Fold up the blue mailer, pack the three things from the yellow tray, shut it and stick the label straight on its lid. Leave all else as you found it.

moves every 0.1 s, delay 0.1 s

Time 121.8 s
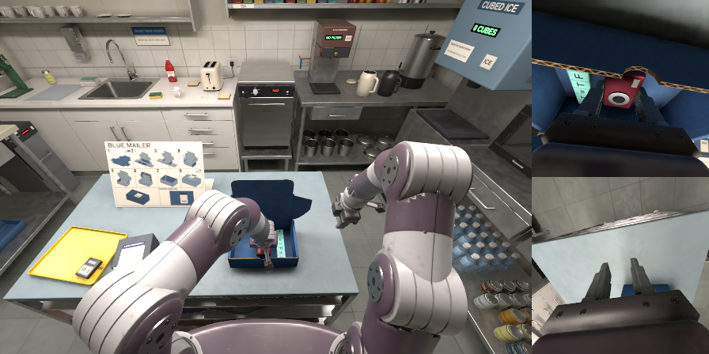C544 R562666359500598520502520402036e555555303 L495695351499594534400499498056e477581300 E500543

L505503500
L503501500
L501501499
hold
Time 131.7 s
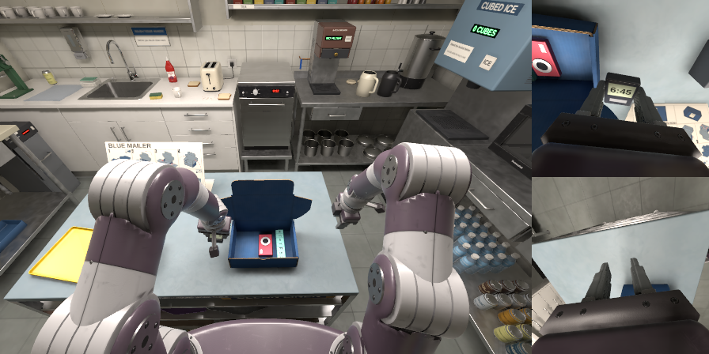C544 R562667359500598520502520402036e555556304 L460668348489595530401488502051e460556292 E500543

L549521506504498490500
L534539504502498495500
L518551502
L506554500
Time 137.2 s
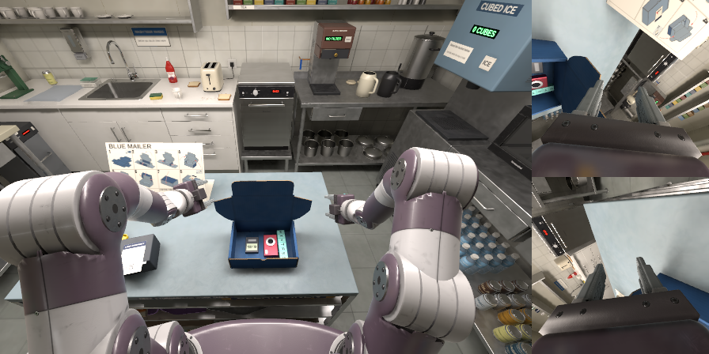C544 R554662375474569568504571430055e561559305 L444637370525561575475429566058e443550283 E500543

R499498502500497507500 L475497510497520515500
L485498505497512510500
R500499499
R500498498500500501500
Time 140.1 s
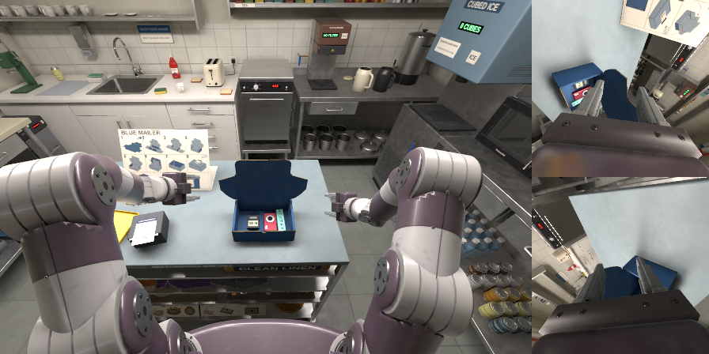C543 R554661376468567567501571429055e563560306 L437637373530567568499429571058e438549288 E500543

hold
hold
R492492518500499501500 L503516515500501499497
R485484537 L506532532
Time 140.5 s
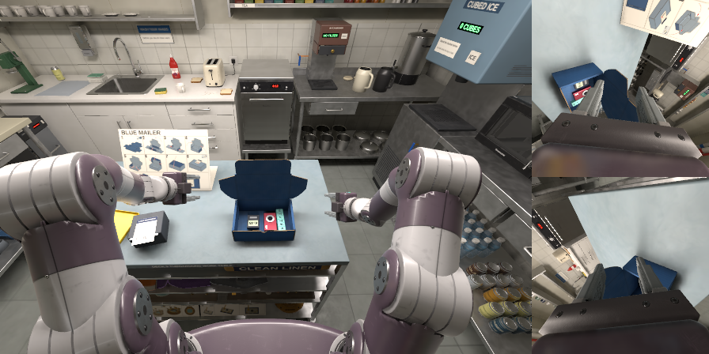C544 R553661376467567566501571429055e562561307 L437637374530567568499429571058e437551291 E500543

R482477546500498501500 L508537545501501499500
R483472545 L509530549501501498500
R486479542501499501500 L510515546
R489490539 L510503541
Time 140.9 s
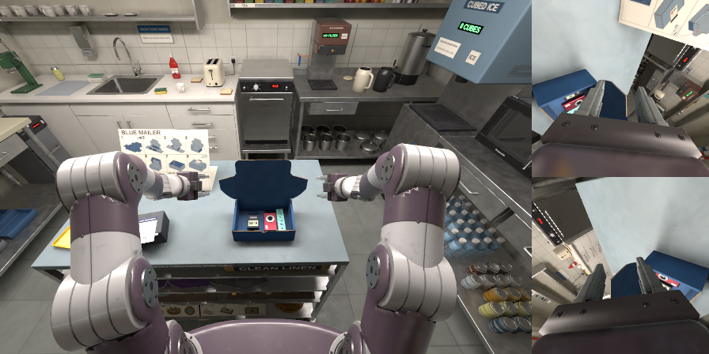C544 R546652395465567565502570429055e557562311 L441652393533567567498430571055e436565308 E500543

R492496529 L509498530
R495498518 L506498518
L503497507
R499498501 L501498501
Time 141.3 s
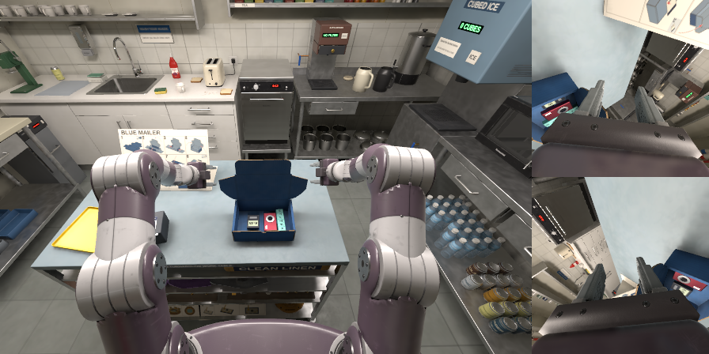C544 R542651407464567565502570429055e556566316 L444652405533567567498430571055e437569313 E500543

hold
hold
R501500499
hold
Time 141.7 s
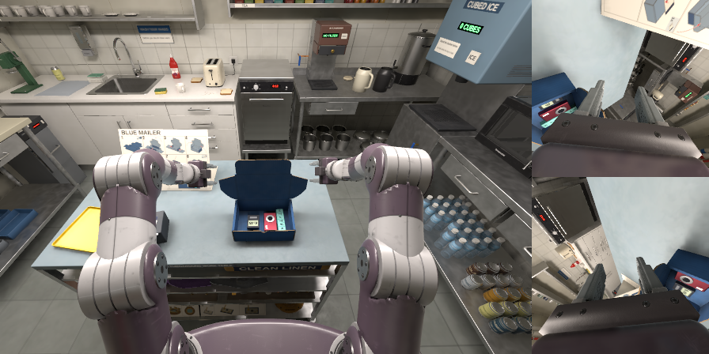C544 R542651407464566565502571429055e556566316 L444652405533566567498429571055e437569314 E500543

R496499499 L504498500
R488498499 L511498502
R486499495 L514499498
R489502487 L511502488
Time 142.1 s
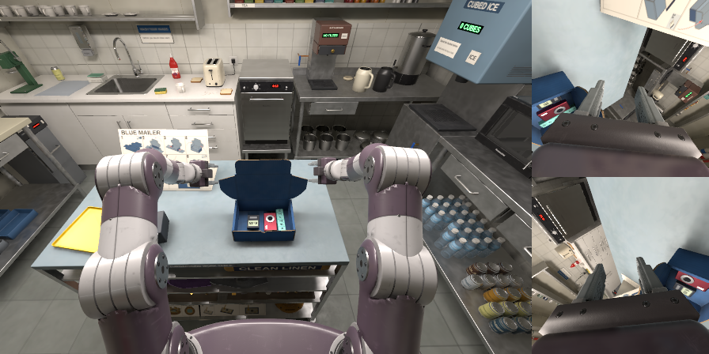C544 R539650407464566566502571429055e554566316 L447652406533566567498429571055e439569314 E500543

R491503480 L509502480
R489503476 L511503476
R484504477 L515504477
R482505480 L518505480
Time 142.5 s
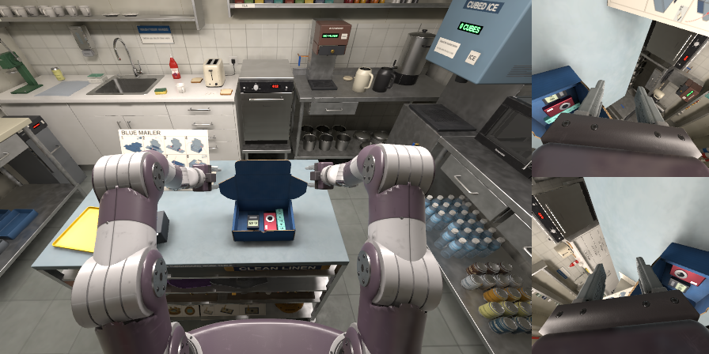C543 R536651400465566566502571430055e552562313 L450652399532566568499429570055e441565310 E500543

R483503487497499502500 L517503487498501498500
R487500494494498504500 L514500494494503496500
R489498500492497505500 L512498499492503495500
R490498501491496505500 L511498501491503495500
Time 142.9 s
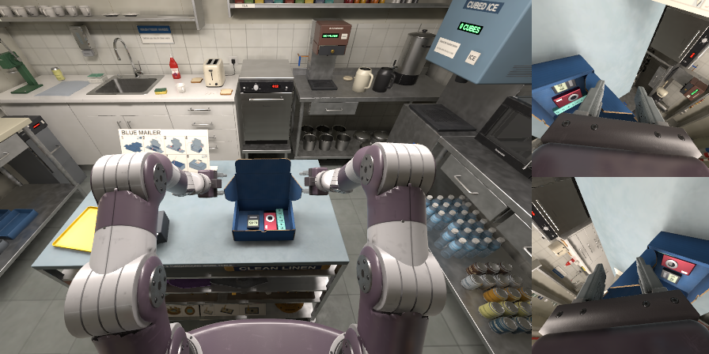C544 R529652394461569561501567425055e550561312 L457653394536569563498433574055e443563309 E500543

R490498501491496505500 L510498500491504495500
R491498500491496506500 L509498500490505494500
R492498500490496507500 L508499500490504492500
R492499500490496508500 L507499500490504492500
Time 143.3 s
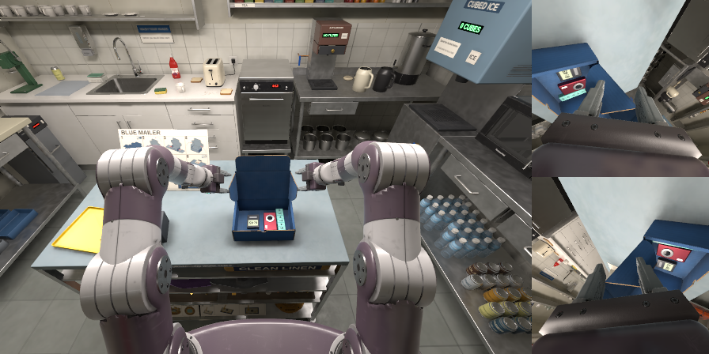C544 R526652395452574548502555417055e551563315 L461653394545574550498445583055e442565313 E500543

R493500499490496508500 L507499499491504493500
R493501497491496507500 L507500498491504493500
R493501496492497507500 L508501497492503492500
R492501496492497508500 L508501496492503492500
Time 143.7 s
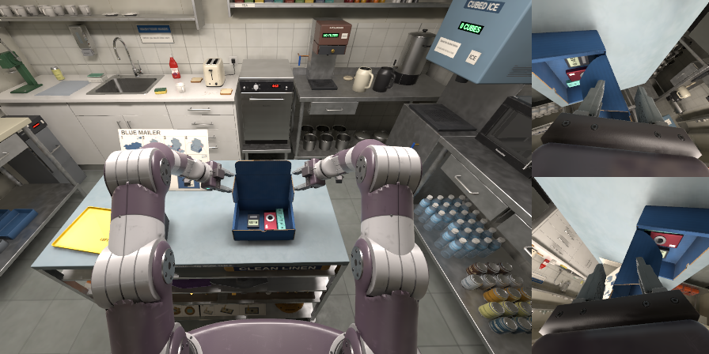C544 R523652394442575533503542409055e552568318 L463653394556575536498458591055e440570317 E500543

R490505489494496509500 L510505488494504490500
R487514475496495511500 L513514475496504488500
R487517471501496510500 L513517472501504490500
R492513480508498506500 L509513480508502495500
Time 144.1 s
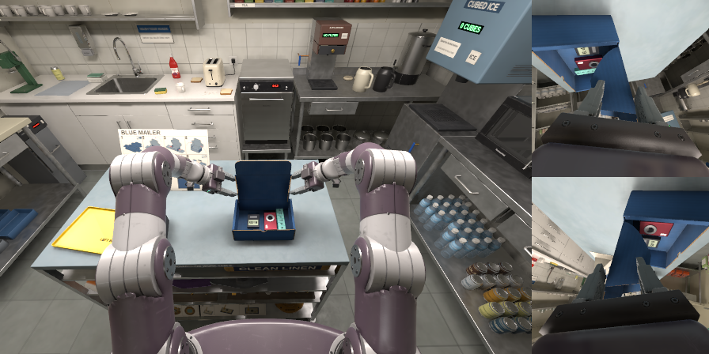C544 R518656387431568523503535406056e554571320 L468658387568568527497465594055e438573319 E500543

R496509489512499502500 L506509489513501499500
R496509491513500500500 L505508492514500501500
R495509492514500499500 L505509493514500501500
R494511493514499499500 L505510493514501501500
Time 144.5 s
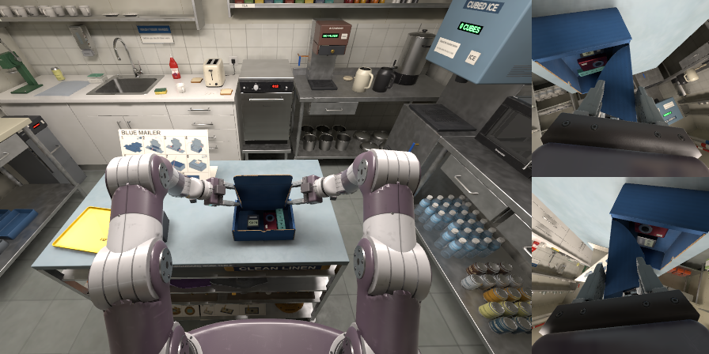C544 R517660383428560535501551414056e555570320 L470661383570560539497448585055e438572318 E500543

R494512494514499499500 L506511494514501501500
R493512495514499499500 L506512495514501501500
R495509497511499499500 L505510497511501502500
hold
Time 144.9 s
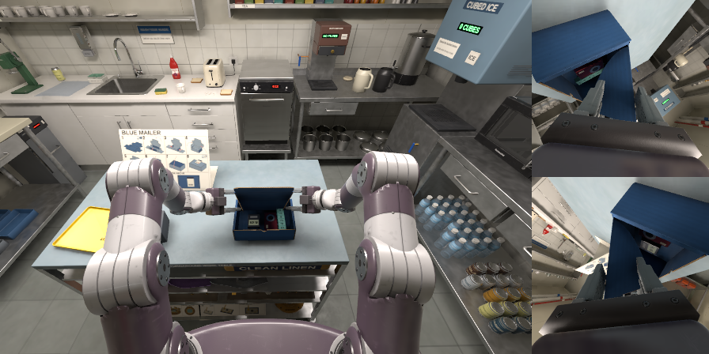C544 R516664381428551547501569427056e555573321 L471665381570551550497431573055e438576318 E500543

R500500498502500499500 L502500498502500501500
R499499498
hold
hold
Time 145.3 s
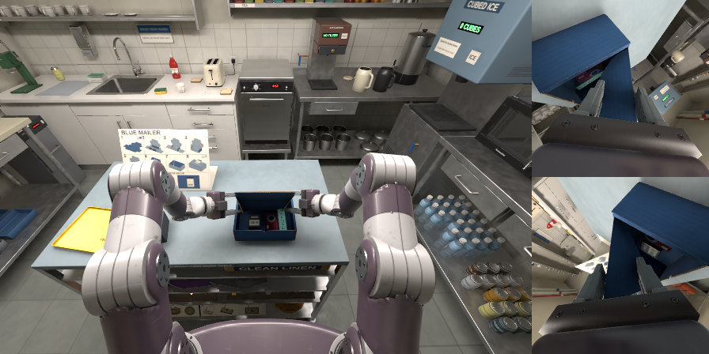C544 R515664380428550549501571429056e555573320 L471666380569550552498429570055e437576317 E500543

hold
R500499499500500500490 L501499499500500500460
R500499499500500500490 L501499499500500500460
R500500499500500500490 L501499500500500500460
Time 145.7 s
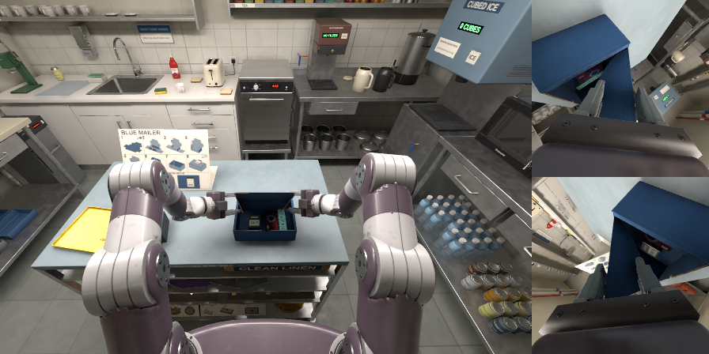C544 R515664380428550548502571429046e555573320 L471665380569550552498429570041e438576317 E500543

R500499500500500500461 L501501499500500500481
hold
L500500499500500500497
L500499499
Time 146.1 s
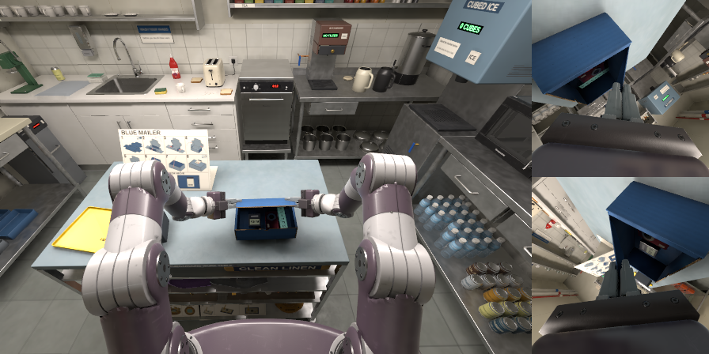C544 R515664380428551548502570429009e555573320 L471666380570550552498429570005e438576317 E500543

hold
L500499499499500500503
hold
hold
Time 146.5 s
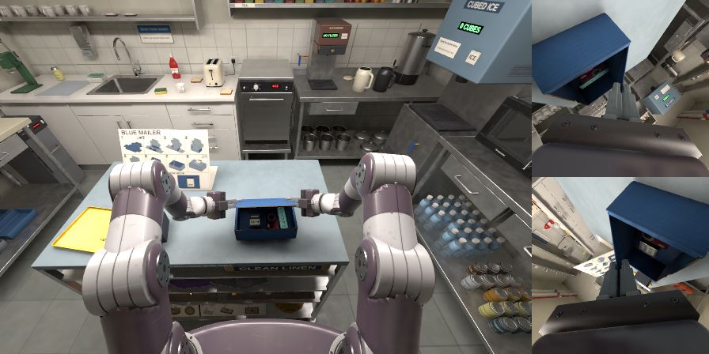C544 R515664380428551547503570429008e555573320 L471666380570550551499429570005e438576317 E500543

hold
hold
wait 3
L500498498
hold
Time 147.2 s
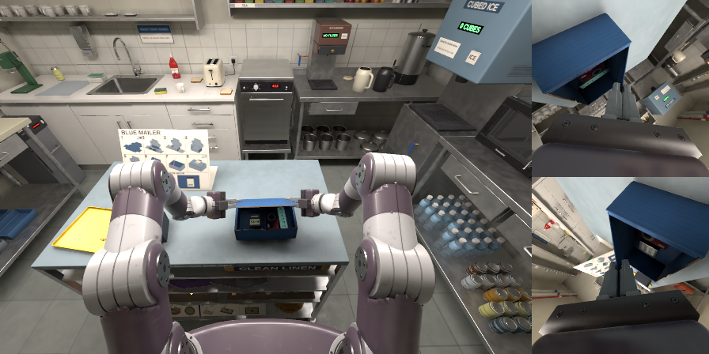C544 R515664380428551547503570429008e555573320 L471666380569550551499429571005e438576317 E500543

hold
L500499498
hold
R500498499501501501540
R500498499501501501540
R500499500501501501540
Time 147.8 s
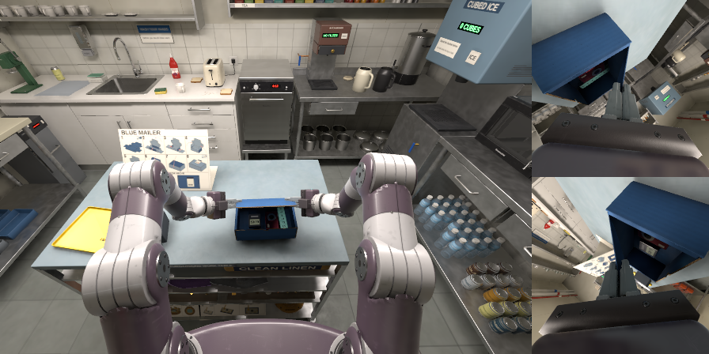C544 R515664380428551547502570429026e555573320 L471666380569550552499429571005e438576317 E500543

R500499499501500500540
R500499499501500500500
hold
R502499499 L500500499500500500500
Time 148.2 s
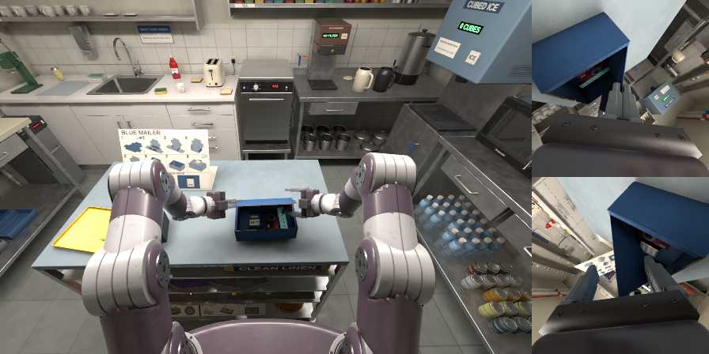C544 R516664380428550548502571429081e555573320 L471665380570550552498429571005e438576317 E500543

R521496498
R542490496500501499500
R541475493500503496500
R525460491500506493500
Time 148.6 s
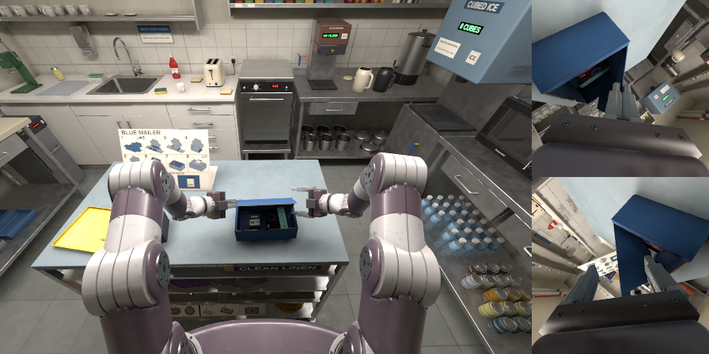C544 R527661379429551549502571429081e562569316 L471665380570550552498429571005e437576317 E500543

R511449489500508491500
R500446488500508490500
R486451489500507491500
R471462491500506493500
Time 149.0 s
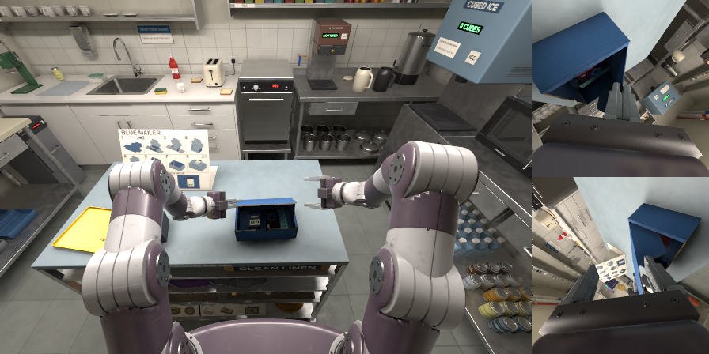C544 R531640376443559557503571430081e554550297 L471666380570550552498429571005e437576318 E500543

R456478494500503496500
R446490495500501498500
R443497496
R443497496
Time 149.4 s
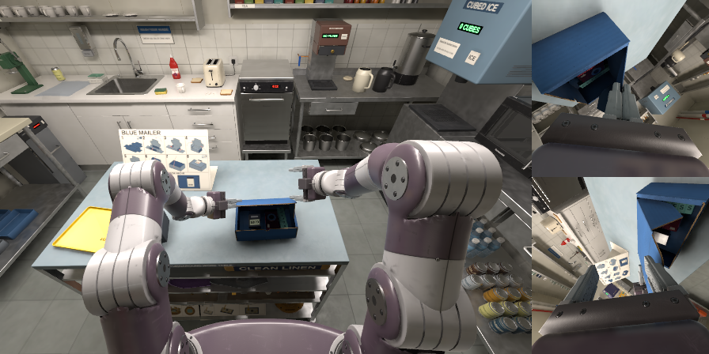C544 R511633373449562559504571429081e543546291 L472665381570550552498429571005e438576318 E500543

R442497496
R442498495
R442498495
R445498495
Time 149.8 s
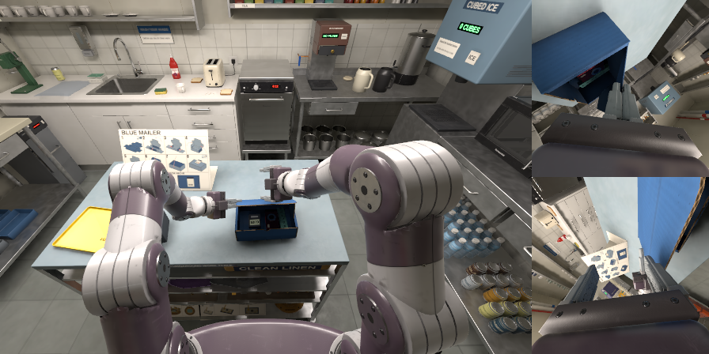C544 R487632371449563559505571429081e532547290 L472665380570550552498429571005e438576318 E500543

R464509487 L500499500499500500500
R487521480e489504503 Le500500499
R500527482
R502528490 L501499499501499501500
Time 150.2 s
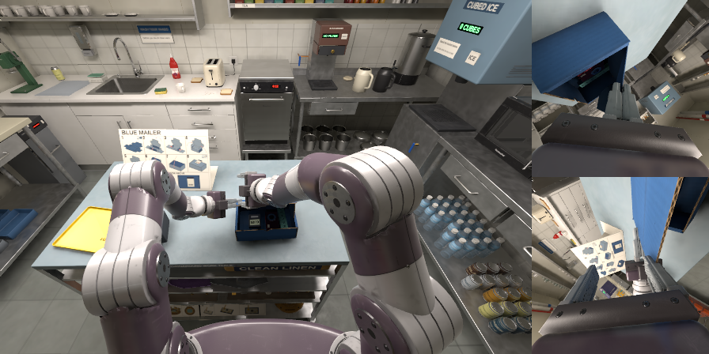C544 R475638366449562560504571430081e527550291 L472667380570550551498430572005e438577318 E500543

R502530498499500500500 L500499498503499500500
R501530503 L500498497505500500497
R500530506 L501499496506500500500
R500529506 L501500495506500499500
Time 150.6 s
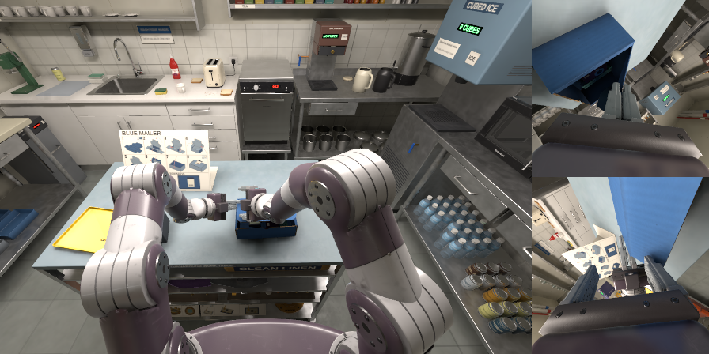C544 R475650365449563559505570429081e523556298 L471667380569549554499426567006e438578317 E500543

R500525508 L501503493508501499500
R500521510 L502506492510501500500
R500516509 L502508492511500500500
R500513506 L502509491511500499503
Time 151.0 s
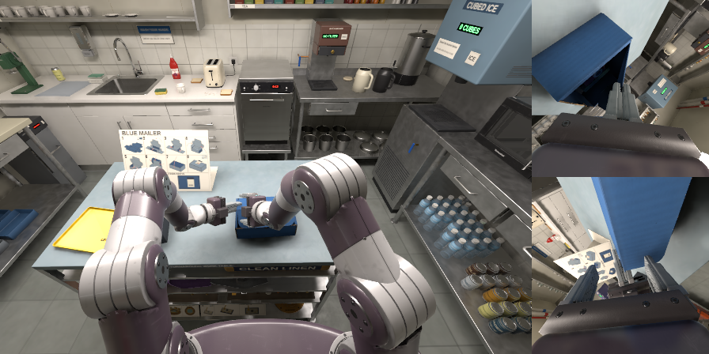C544 R475660367450564558505570428082e521563304 L471669379568540561500417555004e437582318 E500543

R500511503 L502510491510501499500
R501510500 L501508493508501500500
R501499499500500500500 L501499499500500500500
L501499499496500500497
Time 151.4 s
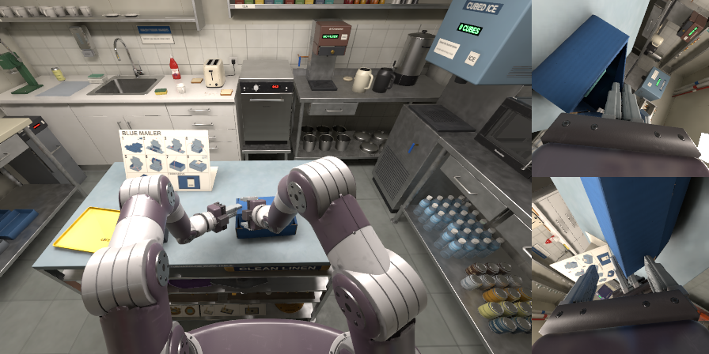C544 R475665367450564558505569428081e520565306 L472671378568530567499409542007e437587319 E500543

R500497502
hold
hold
L501499498500500500490
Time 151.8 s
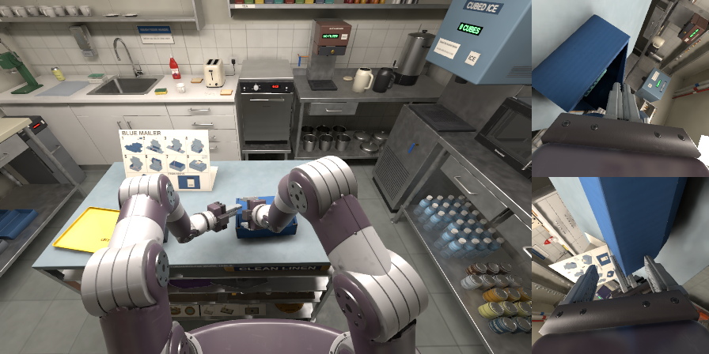C544 R475664367450564558505569428082e520565306 L472671378568532566499411545004e437586319 E500543

hold
hold
R500499503502499501500 L501499498500501500500
R501500506502498501500
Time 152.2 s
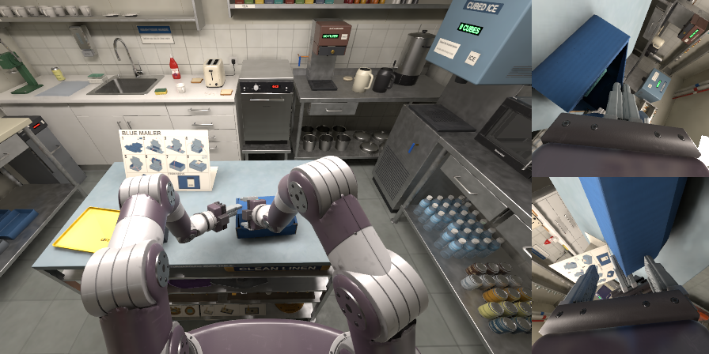C544 R475664367449564558505569428081e520565306 L472671378568533566499411545004e437586319 E500543

R502500508503498501500
R502500509503498501500
R501500509503498501500
hold
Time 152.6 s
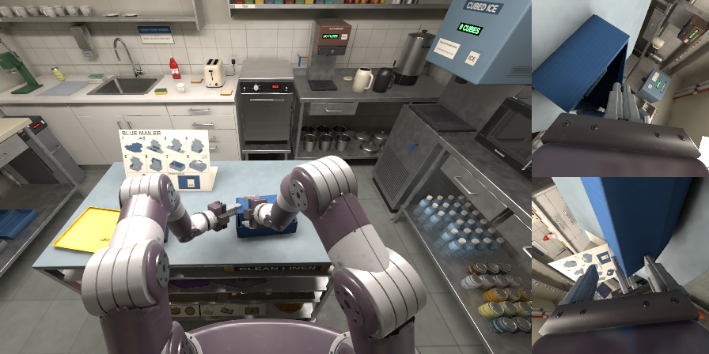C544 R475665369447563557507570429082e521566308 L472671379567533567499411545003e437586319 E500543

R500499506
L501499494
hold
R501499503503499500500
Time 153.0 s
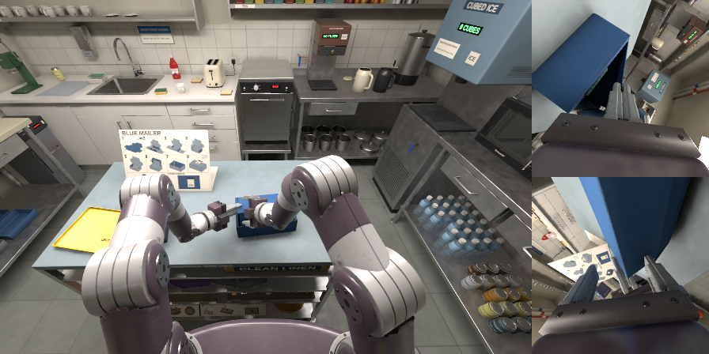C544 R475665369447563556507570429082e521566308 L471671379567533567499411545003e437586319 E500543

R502498499503497500500
R502495499503497501500 L501498495498502499500
R502492501 L500495497496501499500
R501490503 L500494499494501499500
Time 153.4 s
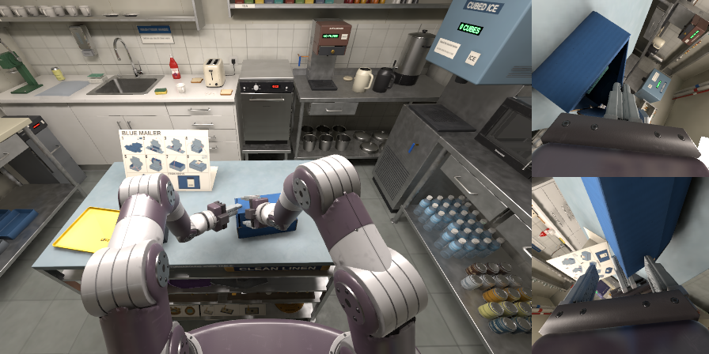C544 R476663368445562556509571430082e523565307 L472670378568534565498412548003e437585318 E500543

R500490505 L500493500493501499500
R500493507 L501494500495500500500
R500497508 L501496499497500500500
R500500508
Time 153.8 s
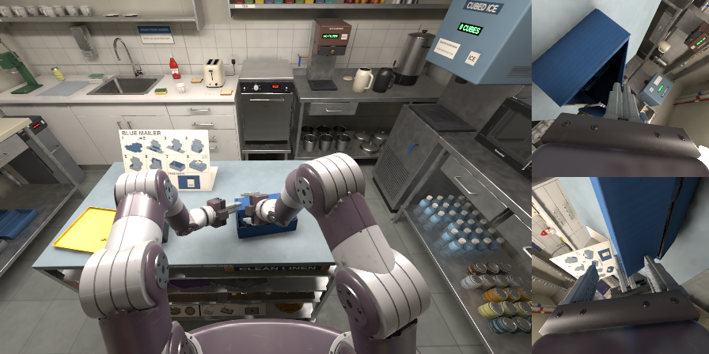C544 R476661371445562556509571430082e523564307 L471668380568539562498416555003e438582318 E500543

R500501508 L501499498501501499500
R500501506 L501499497
hold
hold
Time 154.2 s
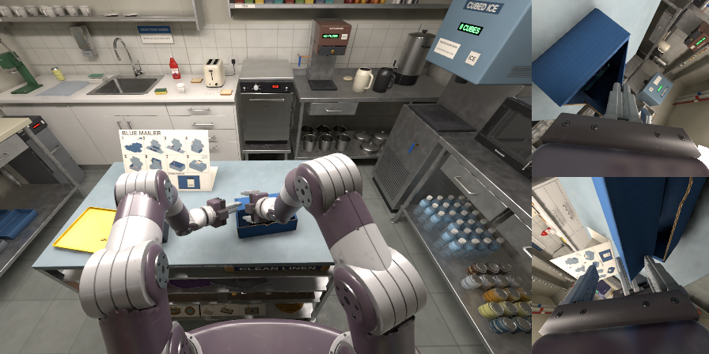C544 R475662372445562556509571430081e523565308 L472669379568538563497416554003e437582318 E500543

R501500502 L501499497501501500500
R500504501501497500500 L501501496504501501500
R500508501501495500500 L501504494508501502500
R501510500501496500500 L502506494510501502500
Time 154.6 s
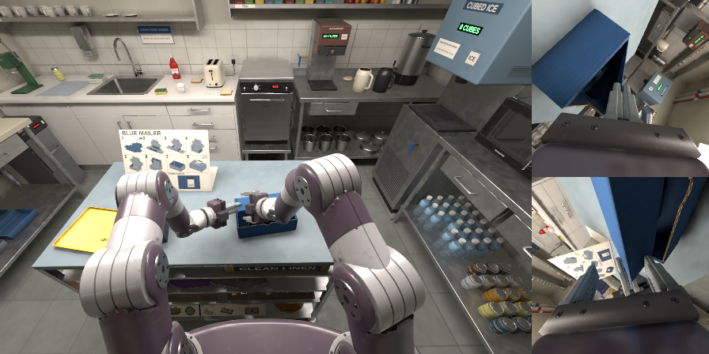C544 R475664372443562553512571430081e523567310 L472670379567535565499413549003e437584318 E500543

R502509500 L502507494510501502500
R501509499 L501507494510501502500
R501507499 L501506494509501502500
R501503500 L501504495
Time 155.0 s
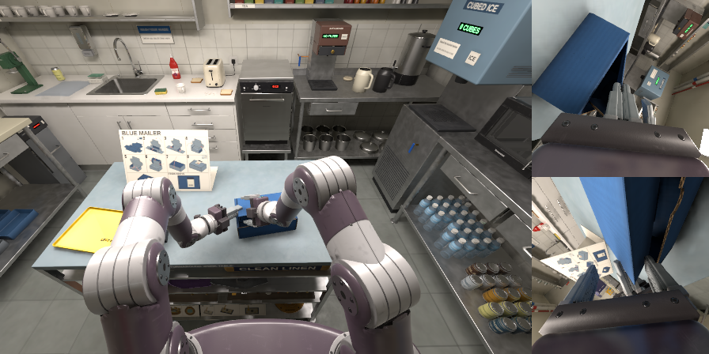C544 R476668371442562553513571430082e523570312 L472673377567527569501406535004e437590319 E500543

hold
hold
L501499499500500500500
hold
hold
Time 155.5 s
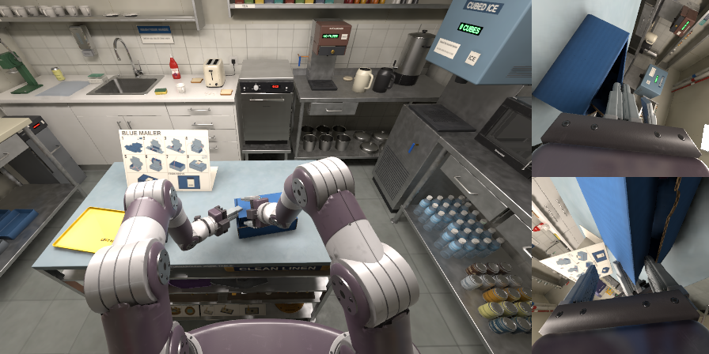C544 R476669371442562553513571430082e523570312 L472673378567526570501406534003e437591320 E500543

hold
L501499499500500500500
hold
hold
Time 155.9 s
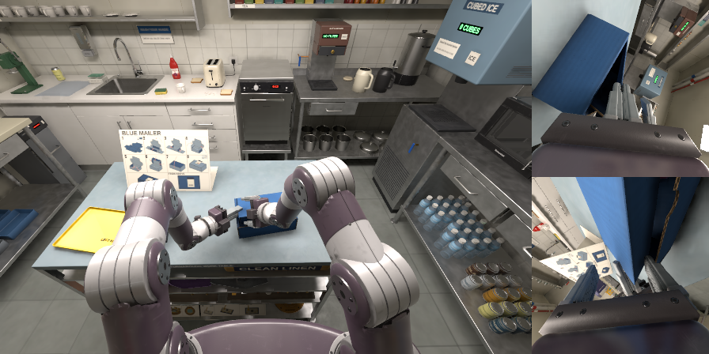C544 R476669371442562553513571430082e523570312 L472673378567526570500406534003e437591320 E500543

hold
R502498499 L501499498500500500523
R511498492
R522498484 L499498497501501501500
